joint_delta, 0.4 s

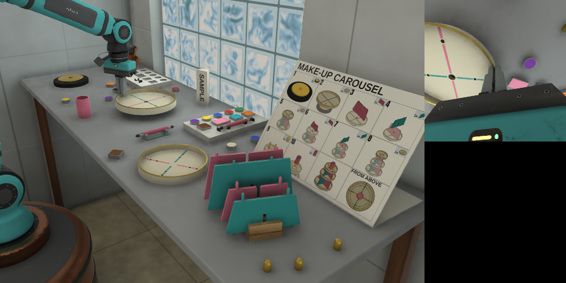R joints 8 -6 122 1 64 -14, 557 -70 49, 0 1 -100, -10 99 1, 3. Base. Camera -443 -1094 516, 76 48 -43, 54 -84 0

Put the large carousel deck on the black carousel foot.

R388483468491548498497 B500500500
